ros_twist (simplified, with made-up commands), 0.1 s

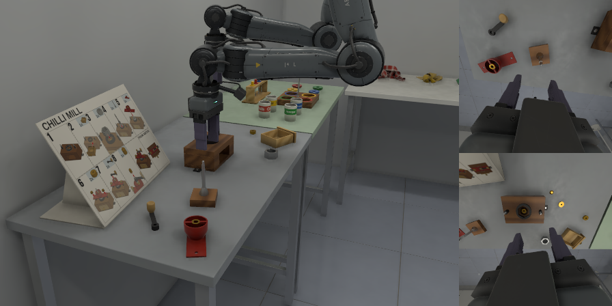R 414 -34 263, 0 0 -100, 23 -97 0, 56. L 278 290 189, -1 0 -100, 0 -100 0, 57. Base. Camera -202 1199 581, 38 -84 -38, -91 -42 0

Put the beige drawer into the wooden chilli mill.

right_twist: {linear: {x: -0.133, y: -0.198, z: -0.140}, angular: {x: 0.01, y: 0.00, z: 0.65}}
right_gripper: {position: 0.040}
left_twist: {linear: {x: 0.047, y: -0.021, z: -0.098}, angular: {x: 0.00, y: 0.00, z: 0.00}}
left_gripper: {position: 0.040}
cmd_vel: {linear: {x: 0.000, y: 0.000}, angular: {z: 0.00}}
